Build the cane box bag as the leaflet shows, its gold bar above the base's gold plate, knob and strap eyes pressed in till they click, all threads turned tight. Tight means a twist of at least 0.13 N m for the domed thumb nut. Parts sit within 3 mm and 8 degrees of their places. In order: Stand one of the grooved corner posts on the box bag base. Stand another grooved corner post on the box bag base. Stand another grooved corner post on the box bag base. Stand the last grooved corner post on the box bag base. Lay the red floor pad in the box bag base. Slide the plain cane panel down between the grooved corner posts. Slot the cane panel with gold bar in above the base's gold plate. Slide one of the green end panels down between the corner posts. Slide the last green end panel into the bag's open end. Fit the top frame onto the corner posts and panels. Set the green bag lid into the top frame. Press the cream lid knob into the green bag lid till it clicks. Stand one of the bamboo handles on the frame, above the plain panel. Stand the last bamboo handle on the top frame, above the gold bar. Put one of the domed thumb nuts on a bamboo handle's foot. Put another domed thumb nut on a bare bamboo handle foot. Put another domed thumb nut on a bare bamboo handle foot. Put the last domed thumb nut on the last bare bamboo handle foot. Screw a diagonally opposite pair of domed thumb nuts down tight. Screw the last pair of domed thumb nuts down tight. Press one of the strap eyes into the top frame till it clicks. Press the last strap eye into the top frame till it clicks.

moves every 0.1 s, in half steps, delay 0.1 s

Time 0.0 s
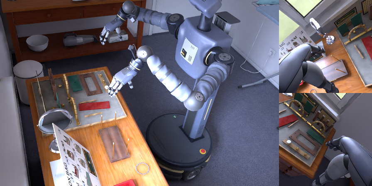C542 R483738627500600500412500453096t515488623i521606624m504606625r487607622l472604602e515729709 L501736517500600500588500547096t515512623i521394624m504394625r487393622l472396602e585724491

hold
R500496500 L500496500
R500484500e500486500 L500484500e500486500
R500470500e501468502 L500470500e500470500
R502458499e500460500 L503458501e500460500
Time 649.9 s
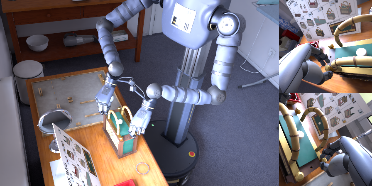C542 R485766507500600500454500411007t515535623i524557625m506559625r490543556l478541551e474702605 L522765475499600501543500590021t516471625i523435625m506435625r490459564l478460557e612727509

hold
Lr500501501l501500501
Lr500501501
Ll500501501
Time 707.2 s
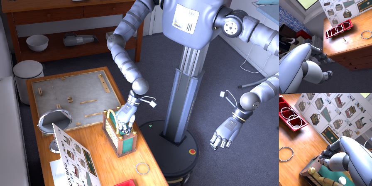C542 R513761473512599497429507430000t518545624i524553626m506550625r490543556l478542551e491702566 L605734439500600500573500568021t515471625i524435625m506435625r490460566l479461559e688657493

R501492493513472510500t499509497
R506494493513470510500t498505498i498496498m500498498
R507494495512472512500t498503499i498497499m500499499r500500501l501499501e498476481
R506496498512472512500r500499502l501499502
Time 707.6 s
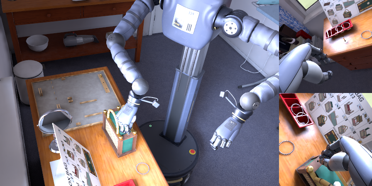C542 R513760472503600509444509417000t518545624i524554626m507551625r490543556l478542551e491698562 L605734439500600500573500568021t515471625i524435625m506435625r490460566l479461559e688657493

R503498497514470512500r500499502l501499502
R505502496513470510500t498504498i499496499m499497499
R505502496511472511500t498506498
R503506497512472512500i499495498r500501499l500500499
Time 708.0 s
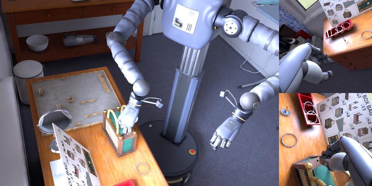C542 R514760472492598517463513408000t517545624i524553626m506550625r490542558l479541553e492694558 L605734439500600500573500568021t515471625i524435625m506435625r490460566l479461559e688657493

R506506498514470512500t498503499i500497499m500499499
R507508497514470512500r500500501l500500501
R506508498510478509500
hold
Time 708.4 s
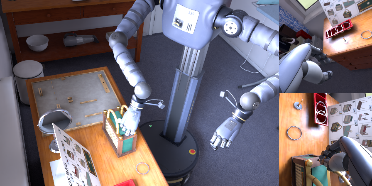C542 R514761471480595524481520404000t517545624i525554626m506551625r490542559l478541553e495692555 L605734439500600500573500568021t515471625i524435625m506435625r490460566l479461559e688657493

hold
hold
hold
R498504501
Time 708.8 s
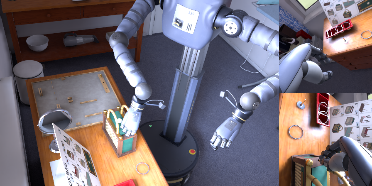C542 R514761471479595524481520404000t517545624i525554626m506551625r490542559l478541554e495692555 L605734439500600500573500568021t515471625i524435625m506435625r490460566l479461559e688657493

R499508503498500501500
R501508502
hold
R500502500
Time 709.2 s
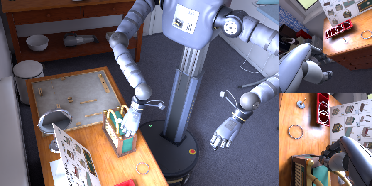C542 R514763471479595523481519404000t517545624i525554626m506551625r490542559l478541554e495693555 L605734439500600500573500568021t515471625i524435625m506435625r490460566l479461559e688657493

R500502500
R500504500
R500504500
R501504502
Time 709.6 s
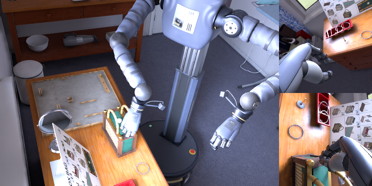C542 R514763471479595523481519404000t517545624i525554626m506551625r490542559l478541554e496693555 L605734439500600500573500568021t515471625i524435625m506435625r490460566l479461559e688657493

R501506502
R498506501
R500506500
R500504500
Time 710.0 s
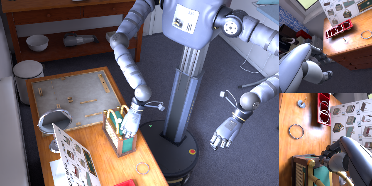C542 R514764471479595523481519404000t517545624i525554626m506551624r490542559l478541554e496694555 L605734439500600500573500568021t515471625i524435625m506435625r490460566l479461559e688657493

Rt498505498
Rt499506498i498495498m500498499
Rt499507498m500497499r500500499l501500499
Rt499506498i499496498m500498499l500500499
R498502501t500502500i500499500m500499500
Rt500499500i500501500m500501500r500500501l500500501
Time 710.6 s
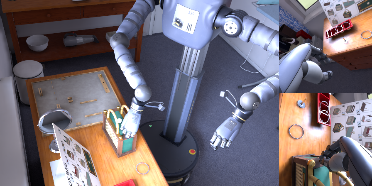C542 R514764471479595523481519404000t517545624i524554626m506550625r490542558l478541553e496694555 L605734439500600500573500568021t515471625i524435625m506435625r490460566l479461559e688657493

Rt500497500i500502500m500503500r500500501
Rt500496500i500503500m500504500
Rt500495500i500504500m500505500
R501498502t498486500i500509500m500513501r500499503l500499502
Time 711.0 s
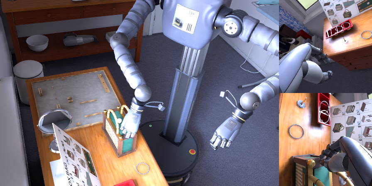C542 R514764471479595523481519404000t517542624i524557626m506552624r490542559l478541554e496694555 L605734439500600500573500568021t515471625i524435625m506435625r490460566l479461559e688657493

R501492502t498485500i499507500m500515502r500498503l501499504
R500482500t498491500m501514502r500498503
R499476498t499498500i500501499m501505500r500499503l501499503
R500474500500502500500m500498500l500500502e488484497
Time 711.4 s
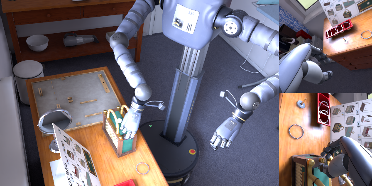C542 R514762471479595523481519404023t515529624i524564626m506568625r490540563l479540558e495693555 L605734439500600500573500568021t515471625i524435625m506435625r490460566l479461559e688657493

R498480501495514498500m500496500r500500502
R496490502490528498500l500500501
R496496502489534496500m500498500r500500501
R498498501488534497500
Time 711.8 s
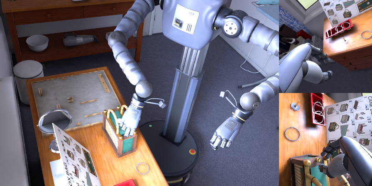C542 R514759471483596521468515406020t515530624i524564625m506565625r490540565l479539559e494693555 L605734439500600500573500568021t515471625i524435625m506435625r490460566l479461559e688657493

R498496501488534497500
R498496501488534497500
R498498501488534498500
R499498503488534498500
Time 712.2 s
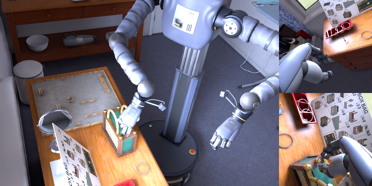C542 R514758471491598515445508417020t515529624i524564625m506564625r490540566l479539560e495696556 L605734439500600500573500568021t515471625i524435625m506435625r490460566l479461559e688657493

R497498503489534496500
R497498503489534496500e508504499
R496496502488534497500
R496496502488534497500
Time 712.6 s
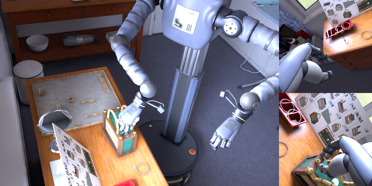C542 R514757471497600508426503433020t515529624i524564625m506564625r490540566l479539560e497697556 L605734439500600500573500568021t515471625i524435625m506435625r490460566l479461559e688657493

R499498503488534498500
R499498503490530498500
R499498503495518498500
R498500501
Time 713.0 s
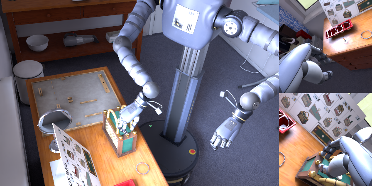C542 R513757472500600501412500452020t515529624i524564625m506564625r490540566l479539560e500699556 L605734439500600500573500568021t515471625i524435625m506435625r490460566l479461559e688657493

R500500500500502500500
hold
hold
R500516500500494500500
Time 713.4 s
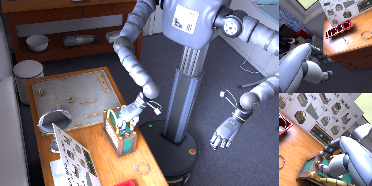C542 R513757471500600500411500454020t515529624i524564625m506564625r490540566l479539560e500699556 L605734439500600500573500568021t515471625i524435625m506435625r490460566l479461559e688657493

R500532500500490500500
R498536501
R498528501
R500514500
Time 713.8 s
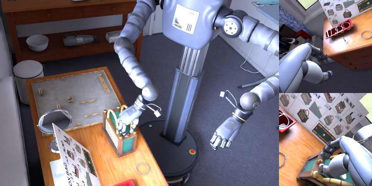C542 R513763471500600501414500450020t515530624i524564625m506564625r490540566l479539560e502701557 L605734439500600500573500568021t515471625i524435625m506435625r490460566l479461559e688657493

hold
hold
hold
R500500500t500504500i500496500m500495500
hold
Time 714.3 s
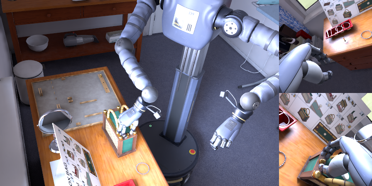C542 R513764471500600500414500450018t515530624i524563625m506562625r490540566l479539560e502702557 L605734439500600500573500568021t515471625i524435625m506435625r490460566l479461559e688657493

Rt500504500i500496500m500495500
Rt500504500i500496500m500495500
Rt500504500i500496500m500495500
Rt500504500i499496500m500495500
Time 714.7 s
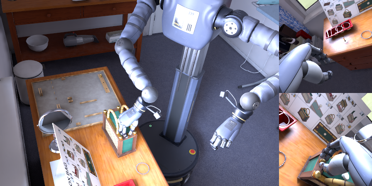C542 R513764471500600500414500450006t515536624i524558625m506555625r490540566l479539560e502702557 L605734439500600500573500568021t515471625i524435625m506435625r490460566l479461559e688657493

Rt500504500i499495500m500495500
Rt500504500m500499499
Rt500505500i500495500m500500499
Rt500502499i500499499m500496498
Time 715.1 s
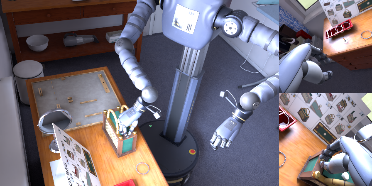C542 R513764471500600500414500450000t515539625i524554626m506555626r490540566l479539560e502701557 L605734439500600500573500568021t515471625i524435625m506435625r490460566l479461559e688657493

Rt501506498i499498499m500493498r500501499l500500498
Rt501506497i499498498r500500497l501500497
Rt501508497i499497499
Rt500508497r500500497l501501497
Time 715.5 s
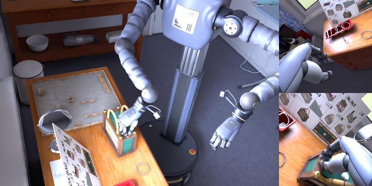C542 R513764471500600500413500450000t515539624i523553625m507554626r490540563l479539557e502701557 L605734439500600500573500568021t515471625i524435625m506435625r490460566l479461559e688657493

Rt500509497i499496499m499493497r500500497
Rr500500497l500500498
Rm499493496r500500497l500500498
R503502501t501514495i499494497m499490495l500500498
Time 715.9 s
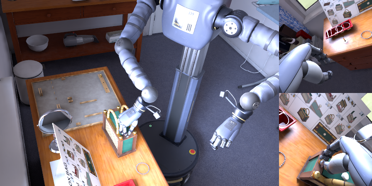C542 R513764471500600500413500450000t515540624i523553625m507554626r490540560l479540554e502701557 L605734439500600500573500568021t515471625i524435625m506435625r490460566l479461559e688657493

R503504501t502518493i499492497m498488494r500501498l500501498
R503506501r500501498l500501498e497496499
R503508501e496492495
R500508500i497492496r499501499l500501499e496490495
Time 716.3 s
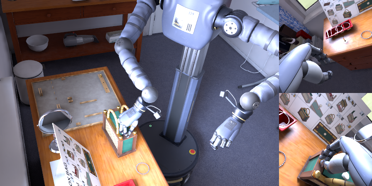C542 R513764472500600500414500450000t515542623i524553625m505552626r490541557l479541552e501701557 L605734439500600500573501568021t515471625i524435625m506435625r490460566l479461559e688657493

R499510498e498492494
R497510497i497489495m501498499r500501499e498494496
hold
hold
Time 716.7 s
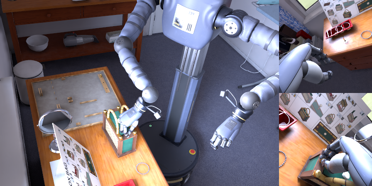C542 R513765472500600500413500450000t515544623i523553625m506546623r490542556l478542551e501699556 L605734439500600500573501568021t515471625i524435625m506435625r490460566l479461559e688657493

Ri497488495m500499500r500501499
hold
R498508496t501507498i499494498
R497504499t501500500i501500500m501500500r500499500
R497502499t500498500i500502500m500502500
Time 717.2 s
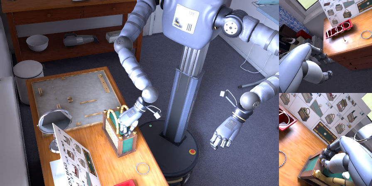C542 R513764472500600500413500450000t515544623i524553625m506546623r490542556l478542551e500699556 L605734439500600500573501568021t515471625i524435625m506435625r490460566l479461559e688657493

R498502496t500497500i500503500m500503500
R498494496t500496500i500504499m500505500
R499480498t500489501i500508500m500514502r500499502l500499501
R498468496t500486501m500518502r500499503l501497503
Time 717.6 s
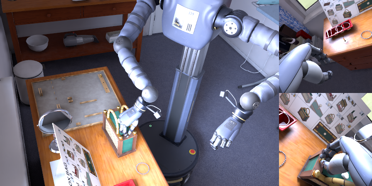C542 R513763472500600500414500450002t515538623i524559625m506552622r490541556l478541551e500699556 L605734439500600500573500568021t515471625i524435625m506435625r490460566l479461559e688657493

R497464499t500488502m500518503r500499507l500498505
R498474501t500496501m501507502l500499503
R498488501i500501500m501500501l500500502
Rt500502500m500497500r500500502l501500502
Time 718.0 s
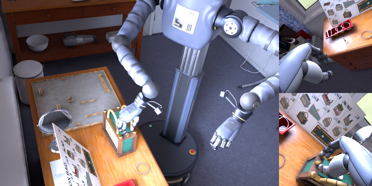C542 R513757471500600500414500450021t515529624i523563625m507566625r490540563l478539556e498697556 L605734439500600500573500568021t515471625i524435625m506435625r490460566l479461559e688657493

Rm500498500r500500502
Rr500500502l500500502
R501500502500490500500l500500502
R501502502501476502500
R498502501501466502500
